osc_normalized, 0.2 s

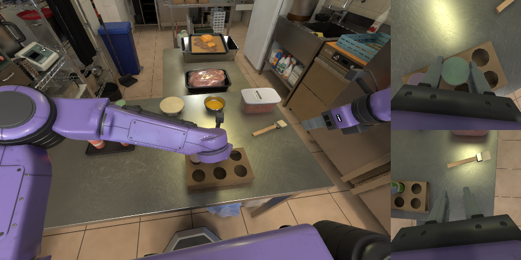R 367 -420 233, 49 9 -86, 17 -98 0, 30. L 403 -146 103, 43 -31 -85, -57 -82 0, 49. Base. Head -10 51. Camera 125 -13 576, 62 -10 -77, -17 -99 0

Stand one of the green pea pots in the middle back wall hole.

[0.000, 0.000, 0.000, 0.000, 0.000, 0.000, 0.36, 0.001, 0.000, -0.118, 0.000, 0.000, 0.000, 0.06, 0.000, 0.000, 0.000, 0.000, 0.000]
